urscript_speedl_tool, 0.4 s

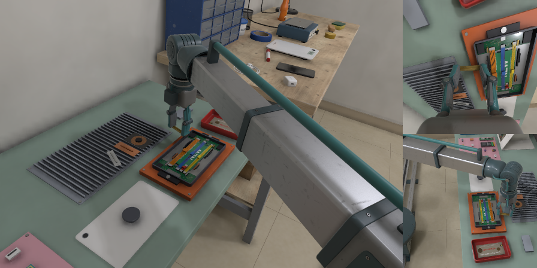R -19 457 662, 0 100 0, 73 0 -68, 43. Camera 509, 6 58 81, 99 -10 0

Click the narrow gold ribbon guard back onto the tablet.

speedl(in_tool([0.061, 0.124, 0.018, -0.01, -0.01, -0.36]), a=5)
rq_move(167)
